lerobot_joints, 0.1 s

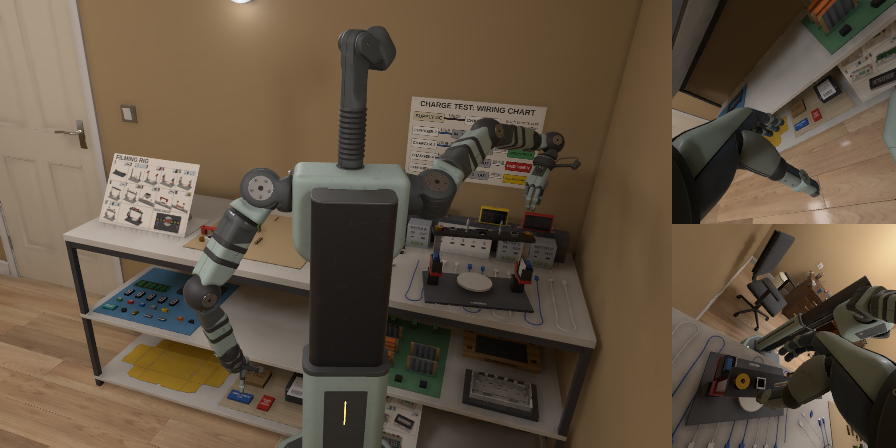R joints 124 35 -46 50 35 -111 124, 311 -600 1101, 0 1 -100, -76 65 0, 56, tips 13 5 104, 20 73 105, 5 73 105, -8 34 56. L joints 155 146 -44 65 -26 -1 -131, 167 303 528, 1 -2 -100, -100 0 -1, 81, tips 13 10 103, 18 -89 104, 3 -90 105, -11 -90 102. Torso joints 783. Base. Camera -1050 79 1620, 91 -4 -40, -3 -100 3
{"right_j1.pos": 123.7, "right_j2.pos": 34.7, "right_j3.pos": -46.2, "right_j4.pos": 49.7, "right_j5.pos": 35.3, "right_j6.pos": -110.5, "right_j7.pos": 123.8, "right_grip.pos": 69, "right_thumb_x.pos": 13.2, "right_thumb_y.pos": 5.2, "right_thumb_z.pos": 104.2, "right_index_x.pos": 19.9, "right_index_y.pos": 73.2, "right_index_z.pos": 105.1, "right_middle_x.pos": 5.4, "right_middle_y.pos": 73.4, "right_middle_z.pos": 104.9, "right_ring_x.pos": -8.4, "right_ring_y.pos": 33.7, "right_ring_z.pos": 55.6, "left_j1.pos": 154.5, "left_j2.pos": 146.1, "left_j3.pos": -44.5, "left_j4.pos": 64.5, "left_j5.pos": -25.9, "left_j6.pos": -1.3, "left_j7.pos": -130.6, "left_grip.pos": 100, "left_thumb_x.pos": 12.6, "left_thumb_y.pos": 10.3, "left_thumb_z.pos": 103.3, "left_index_x.pos": 17.7, "left_index_y.pos": -89.0, "left_index_z.pos": 104.3, "left_middle_x.pos": 3.4, "left_middle_y.pos": -89.5, "left_middle_z.pos": 105.3, "left_ring_x.pos": -10.5, "left_ring_y.pos": -90.1, "left_ring_z.pos": 102.1, "t1.pos": 783.0, "forward.pos": 0.0, "left.pos": 0.0, "turn_left.pos": 0.0}

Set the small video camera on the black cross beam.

{"right_j1.pos": 123.7, "right_j2.pos": 34.4, "right_j3.pos": -46.1, "right_j4.pos": 49.9, "right_j5.pos": 35.5, "right_j6.pos": -110.5, "right_j7.pos": 123.8, "right_grip.pos": 69, "right_thumb_x.pos": 13.5, "right_thumb_y.pos": 4.8, "right_thumb_z.pos": 104.1, "right_index_x.pos": 19.8, "right_index_y.pos": 73.6, "right_index_z.pos": 104.8, "right_middle_x.pos": 5.4, "right_middle_y.pos": 73.6, "right_middle_z.pos": 104.9, "right_ring_x.pos": -8.4, "right_ring_y.pos": 33.7, "right_ring_z.pos": 55.7, "left_j1.pos": 154.7, "left_j2.pos": 146.1, "left_j3.pos": -44.5, "left_j4.pos": 64.2, "left_j5.pos": -25.7, "left_j6.pos": -1.5, "left_j7.pos": -130.5, "left_grip.pos": 100, "left_thumb_x.pos": 12.6, "left_thumb_y.pos": 10.3, "left_thumb_z.pos": 103.3, "left_index_x.pos": 17.7, "left_index_y.pos": -89.0, "left_index_z.pos": 104.3, "left_middle_x.pos": 3.4, "left_middle_y.pos": -89.5, "left_middle_z.pos": 105.3, "left_ring_x.pos": -10.6, "left_ring_y.pos": -90.1, "left_ring_z.pos": 102.1, "t1.pos": 783.0, "forward.pos": 2.2, "left.pos": 3.6, "turn_left.pos": 0.4}
